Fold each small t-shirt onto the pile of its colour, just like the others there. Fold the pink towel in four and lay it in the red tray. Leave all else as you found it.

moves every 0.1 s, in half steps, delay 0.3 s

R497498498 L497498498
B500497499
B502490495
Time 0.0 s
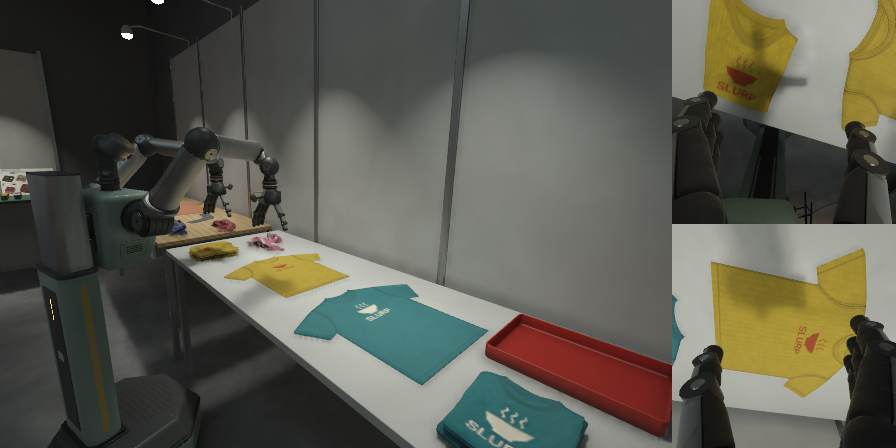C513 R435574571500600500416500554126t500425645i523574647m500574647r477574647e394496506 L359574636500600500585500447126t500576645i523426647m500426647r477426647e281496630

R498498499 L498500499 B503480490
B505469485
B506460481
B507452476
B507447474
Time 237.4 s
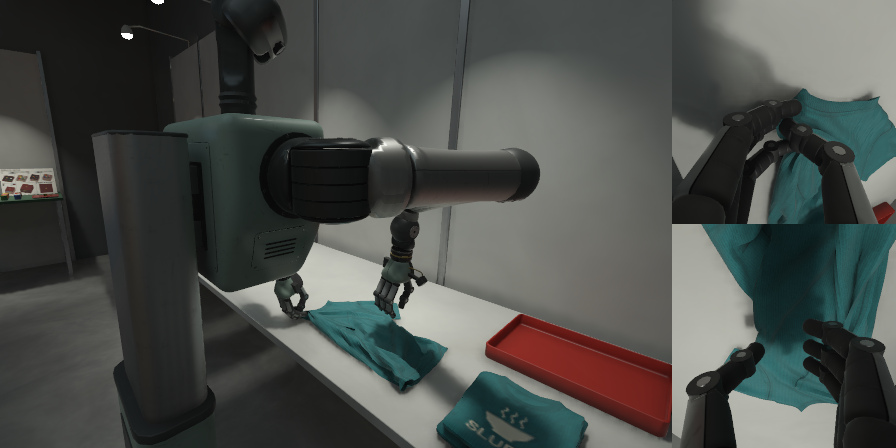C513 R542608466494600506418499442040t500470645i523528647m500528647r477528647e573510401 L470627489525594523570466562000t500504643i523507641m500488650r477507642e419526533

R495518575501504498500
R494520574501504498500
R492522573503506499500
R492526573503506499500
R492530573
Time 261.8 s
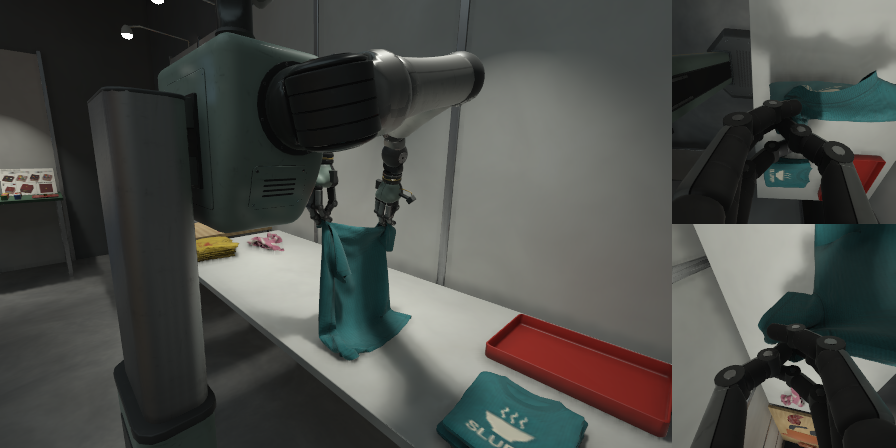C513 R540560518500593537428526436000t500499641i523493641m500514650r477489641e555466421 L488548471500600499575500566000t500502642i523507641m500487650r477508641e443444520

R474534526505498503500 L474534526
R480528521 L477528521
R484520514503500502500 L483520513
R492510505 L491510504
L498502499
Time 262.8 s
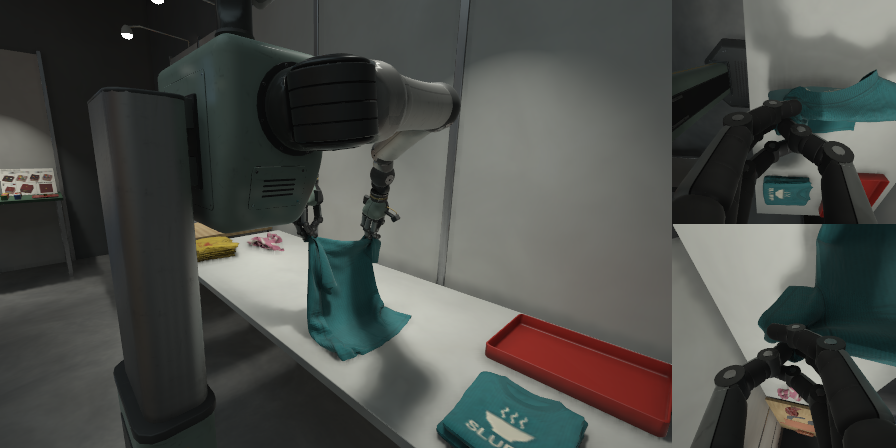C513 R532571527496591542428526436000t500499641i523493641m500514650r477489641e550477428 L479560480500600500575500566000t500502642i523507641m500487650r477508641e435453527

R502498497 L503498495
hold
hold
hold
hold
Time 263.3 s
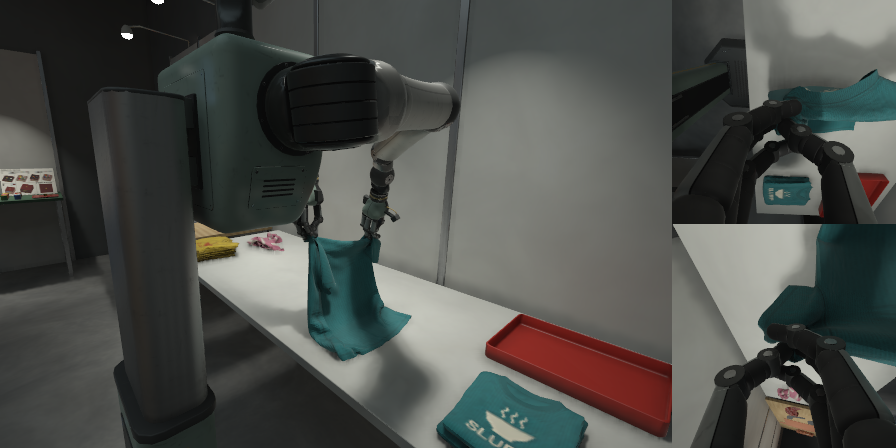C513 R532571527496591542428526436000t500499641i523493641m500514650r477489641e550477428 L480560480500600500575500566000t500502642i523507641m500487650r477508641e435453527

hold
hold
R501496494 L501498494
B500501500
R503498492 L503498492 B500503500
R504498490 L504498490 B500504500
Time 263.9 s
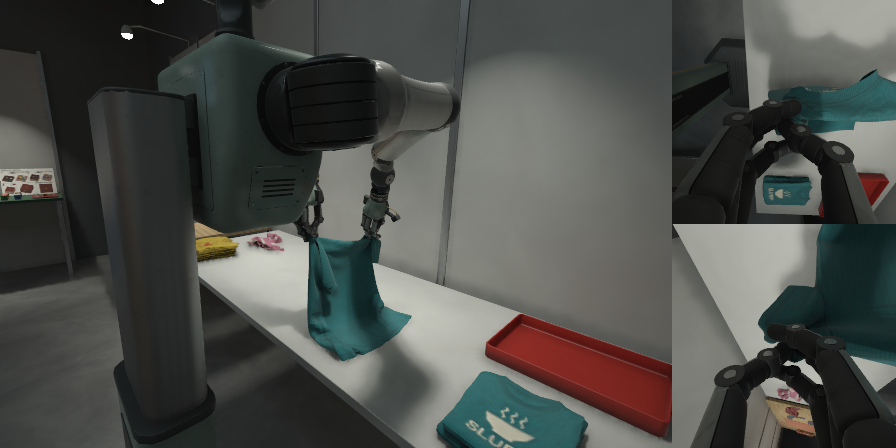C513 R532571527496591541428526436000t500499641i523493641m500514650r477489641e550477428 L480560480500600500575500566000t500502642i523507641m500487650r477508641e435453527

R506498490 L505498492 B500505500
R507498488 L506498490e517494492 B500506500
R508498486 L508498486 B500507500
R510498485 L511498483 B500508500
R512498484 L512498481 B500509500
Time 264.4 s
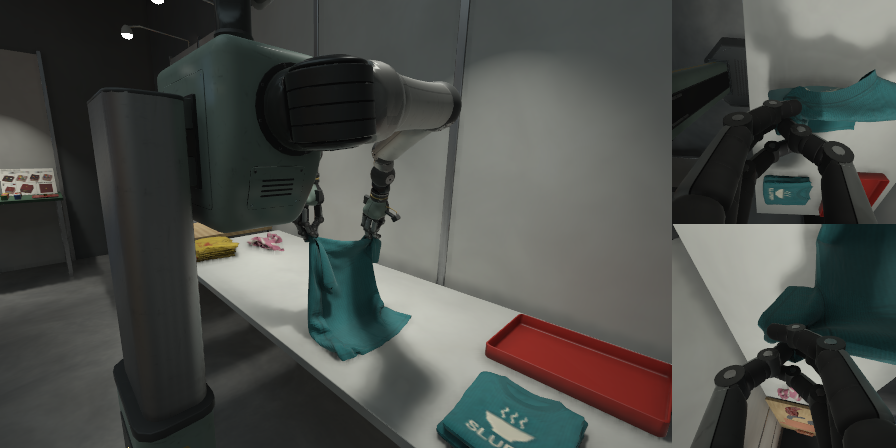C513 R532571527496591542428526436000t500499641i523493641m500514650r477489641e551476428 L480560480500600500575500566000t500502642i523507641m500487650r477508641e436452528

R513498482 L512498481 B500510500
R514498481 L513498482 B500511500
R514498481 L514498481 B500512500
R515498479 L515498479 B500513500
R515498476 L517498477 B500513500
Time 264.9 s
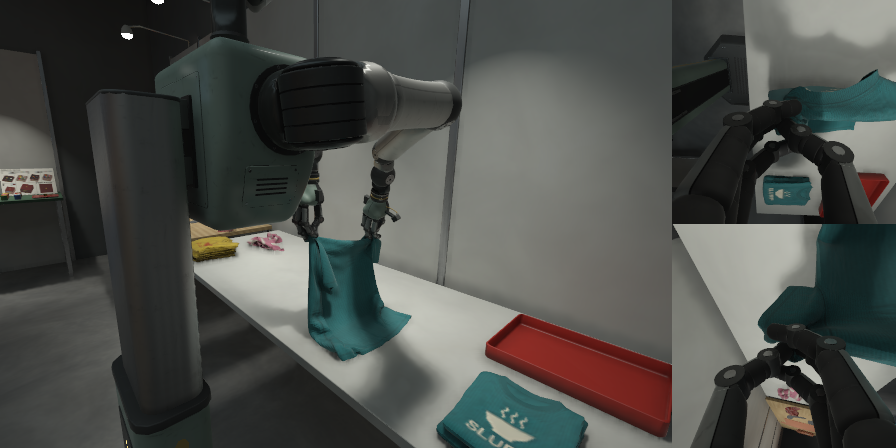C513 R533571527496591542428526436000t500499641i523493641m500514650r477489641e551476428 L480559480500600500575500566000t500502642i523507641m500487650r477508641e439452529

R518498476 L518498476 B500514500
R518498476 L519498474 B500515500
R519498474 L518498476 B500515500
R518498476 L518500476 B500515500
R521498473 L519500474 B500516500
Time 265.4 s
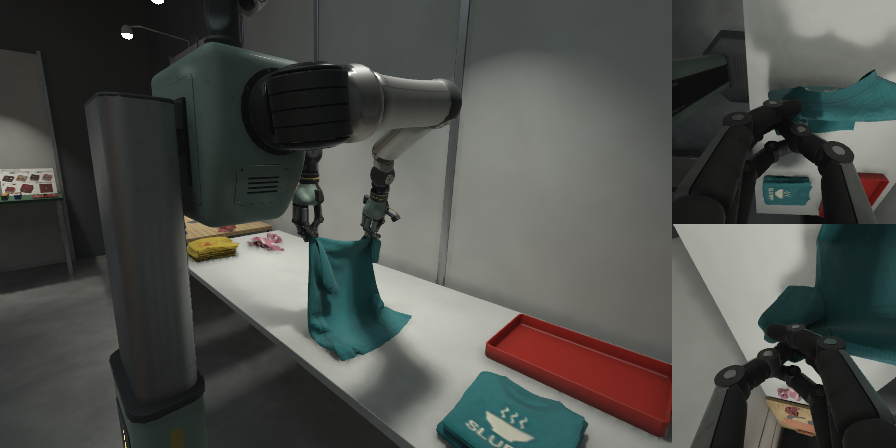C513 R532571527496591542428526436000t500499641i523493641m500514650r477489641e551475429 L480559480500600500575500566000t500502642i523507641m500487650r477508641e442451532

R521498473 L521498473e532494480 B500517500
R521498473 L521498473 B500517500
R519496474e514490478 L519498474 B500517500
R520498472 L520498472 B500517500
R521498473 L521498473 B500517500
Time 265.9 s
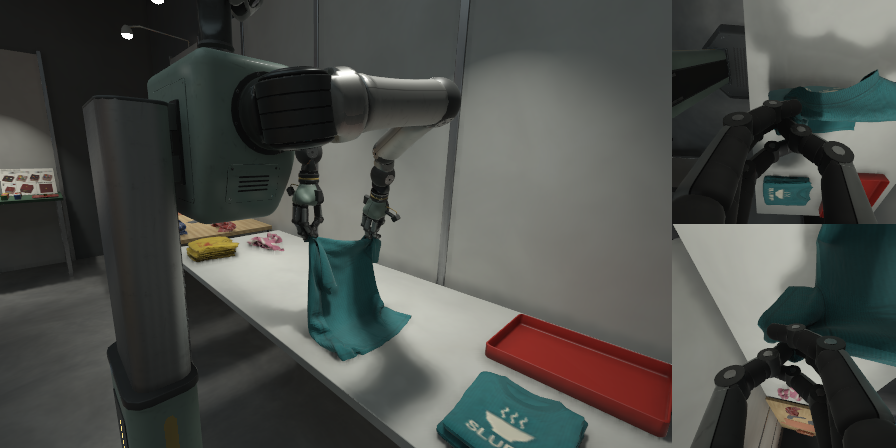C513 R532571527496591541428526436000t500499641i523493641m500514650r477489641e550474429 L480559480500600500575500566000t500502642i523507641m500487650r477508641e445450533

R519498474 L521498473 B500517500
R521498473 L520498472 B500517500
R519498474 L519498474 B500517500
R519498474 L519500474 B500517500
R518498476 L519500474 B500516500
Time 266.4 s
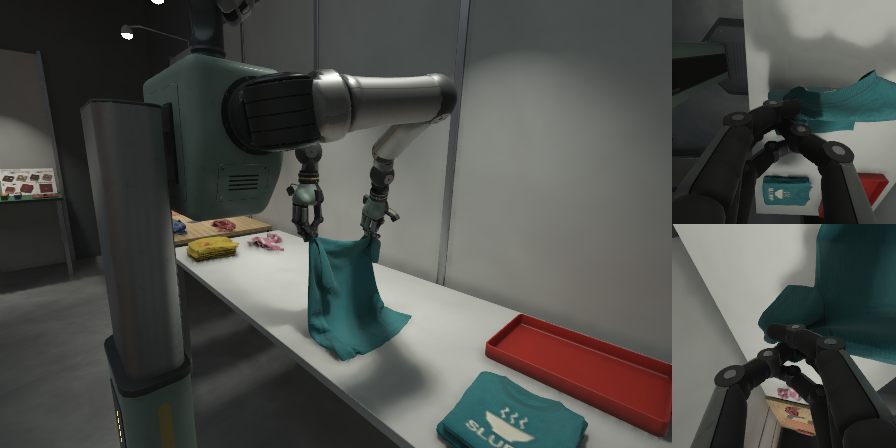C513 R532571527496591542428526436000t500499641i523493641m500514650r477489641e548472430 L480559480500600500575500566000t500502642i523507641m500487650r477508641e446451535

R519498477 L518498476 B500516500
R519498477 L517498477 B500515500
R517498477 L518498478 B500515500
R514498478 L517498477 B500514500
R515498479 L515498479 B500514500
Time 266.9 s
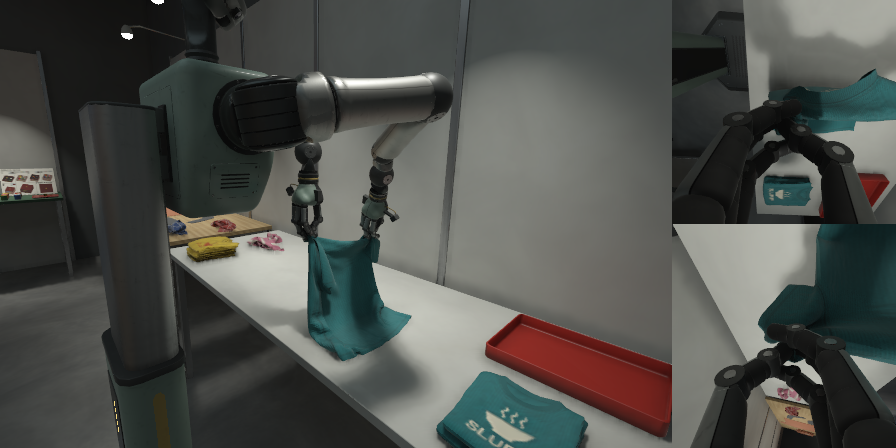C513 R532571528496591541428526436000t500499641i523493641m500514650r477489641e546472430 L479559481500600500575500566000t500502642i523507641m500487650r477508641e447452536

R514498481 L513500480e517498480 B500513500
R512498481 L513498482 B500512500
R511498483 L511498483 B500510500
R512498484 L510498485 B500510500
R511498486 L510498485 B500509500
